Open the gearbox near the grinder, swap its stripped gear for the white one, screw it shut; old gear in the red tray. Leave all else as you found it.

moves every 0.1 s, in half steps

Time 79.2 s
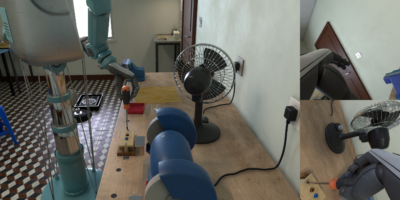C524 R474593469504587451600500507022t514528624i521563625m504566625e458488455 L398586675570567525450571451096t515512623i521394624m504394625e295549616

hold
hold
R495508497500466500500
R491508496500430500500
R486508493500416502500
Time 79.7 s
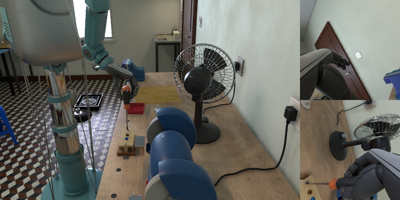C524 R474593469516587454595499532022t514528624i521563625m504566625e458485455 L399586675570567525450571451096t515512623i521394624m504394625e295549616

R486508493500420502500
R491508494500450502500
R495508497500482502500
hold
hold
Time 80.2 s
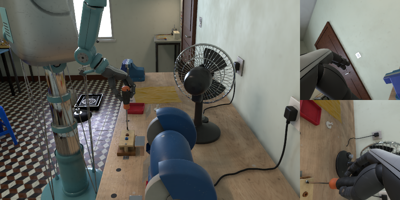C524 R473593469532587462576500565022t514528624i521563625m504566625e458482456 L398586675570567525450571451096t515512623i521394624m504394625e295549616

R497508496502482502500
R495510495502464502500
R494510493500458502500
R494508493500460502500t506520494
R497508495500476502500
